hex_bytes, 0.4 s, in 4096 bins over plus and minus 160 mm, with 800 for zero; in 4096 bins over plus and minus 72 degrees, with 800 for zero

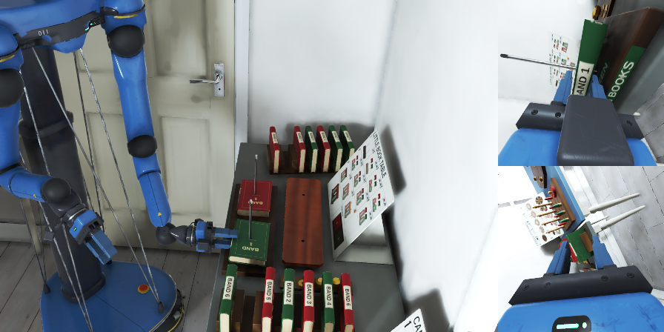R -360 990 1014, 65 58 -49, -47 82 34, 42. L -28 1152 1259, 100 0 -8, -1 100 0, 34. Base. Camera 1209, 1 57 82, 100 -2 0

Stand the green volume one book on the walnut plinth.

8008008008008008008D180282B6F8800800800A47800800800
